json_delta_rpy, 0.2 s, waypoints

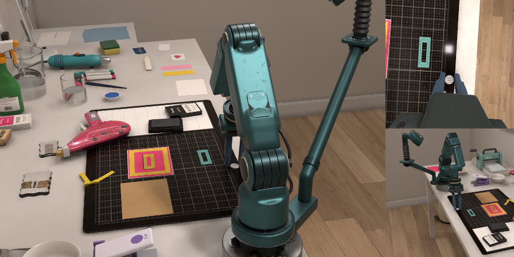R 223 -256 781, 19 -19 -96, -73 -69 -1, 21. Camera -383 700 1442, 54 -71 -45, -80 -59 -3

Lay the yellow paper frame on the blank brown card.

{"arm": {"position": {"x": 7.7, "y": 5.0, "z": 11.0}, "rotation": {"roll": -0.6, "pitch": -0.1, "yaw": 0.5}, "grip": 0.25}}
